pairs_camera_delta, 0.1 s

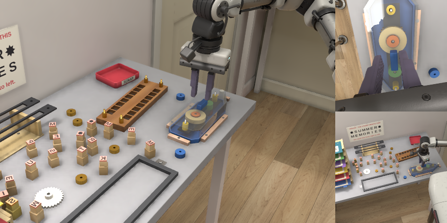R 84 -46 1035, -6 85 52, -93 -24 29, 25. Camera 602, 5 -85 -53

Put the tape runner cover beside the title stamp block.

position x=+7 y=-1 z=+25 rotation rx=-0.3 ry=+8.3 rz=+4.7
